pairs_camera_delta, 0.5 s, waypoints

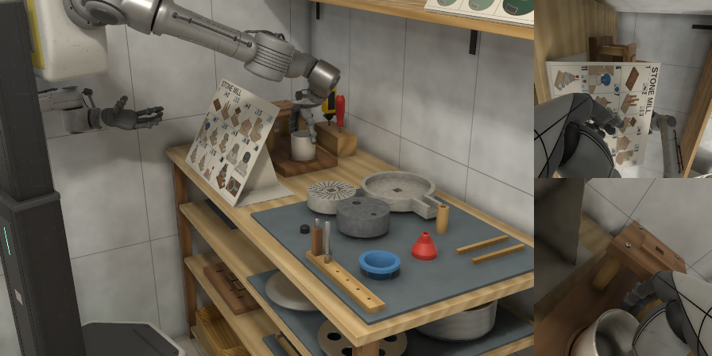R 112 -133 1963, 4 93 37, -45 -31 84, 92, tips 9 -5 134, 26 104 135, 7 103 135, -11 44 66. L -374 -220 1872, 68 -28 -67, -73 -29 -62, 104, tips 9 10 133, 25 -112 135, 6 -113 135, -11 -113 131. Base. Camera 1520, -3 -93 -37

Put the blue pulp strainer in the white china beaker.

R: position x=+7 y=-56 z=-76 rotation rx=+0.3 ry=+7.5 rz=+3.3 grip=+10 thumb thumb_x=+0 thumb_y=-3 thumb_z=+0 index index_x=+0 index_y=+6 index_z=+0 middle middle_x=+0 middle_y=+7 middle_z=+0 ring ring_x=+0 ring_y=-1 ring_z=+6 | L: position x=+0 y=+1 z=+0 rotation rx=-0.1 ry=+0.1 rz=-0.2 thumb thumb_x=+0 thumb_y=+0 thumb_z=+0 index index_x=+0 index_y=+0 index_z=+0 middle middle_x=+0 middle_y=+0 middle_z=+0 | base forward=+0 left=+0 turn_left=+0.0
